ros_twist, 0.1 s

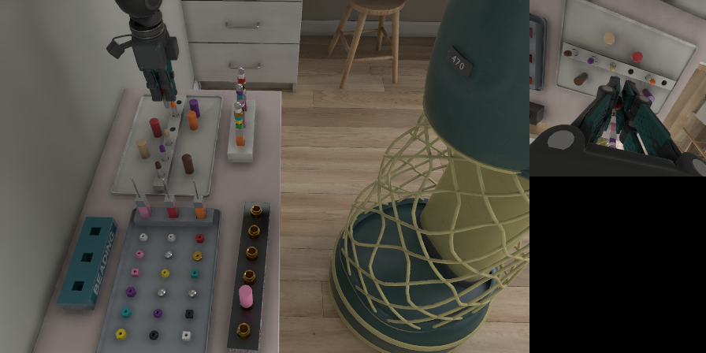R 685 -306 176, 0 0 -100, -35 -94 0, 7. Camera 716 446 796, -20 -57 -79, -94 34 0

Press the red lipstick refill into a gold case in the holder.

twist: {linear: {x: 0.000, y: 0.206, z: 0.096}, angular: {x: 0.00, y: 0.00, z: 0.00}}
gripper: {position: 0.000}
